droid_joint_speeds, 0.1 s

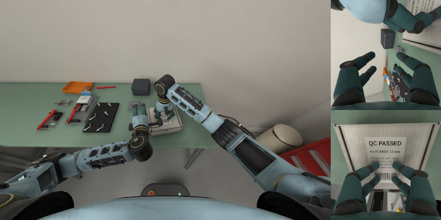R joints 51 2 -53 77 44 -107 133, 482 8 920, -3 2 -100, 19 -98 -3, 26, tips 18 -21 131, 19 21 131, -19 21 131, -19 -21 131. L joints 29 37 -73 132 -34 -96 79, 460 121 999, 93 18 -31, -30 -5 -95, 44, tips 18 30 131, 19 -30 131, -19 -30 131, -19 30 131. Torso joints 741. Base. Head 0 52. Camera 128 1 1434, 61 0 -79, 0 -100 0

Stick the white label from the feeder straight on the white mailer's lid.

[-0.07, 0.08, 0.04, 0.30, 0.02, -0.16, 0.12, 0.76, 0.000, 0.000, 0.000, 0.000, 0.000, 0.000, 0.000, 0.000, 0.000, 0.000, 0.000, 0.000, 0.00, 0.00, 0.00, 0.01, -0.01, -0.01, 0.00, 0.61, 0.000, 0.000, 0.000, 0.000, 0.000, 0.000, 0.000, 0.000, 0.000, 0.000, 0.000, 0.000, 0.000, 0.000, 0.000, 0.00, 0.00, 0.00]
